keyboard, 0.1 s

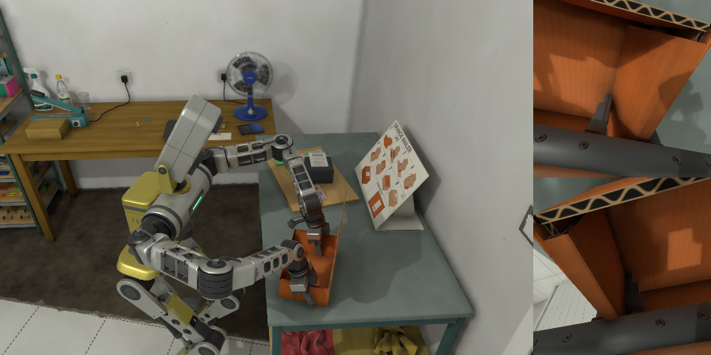R 144 1108 857, 33 94 -11, 27 2 96, 10. L 198 1107 1081, 21 98 -5, 26 -1 97, 30. Base. Camera 1131, 0 59 81, 100 0 0

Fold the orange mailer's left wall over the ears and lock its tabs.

R> x10 L> x10
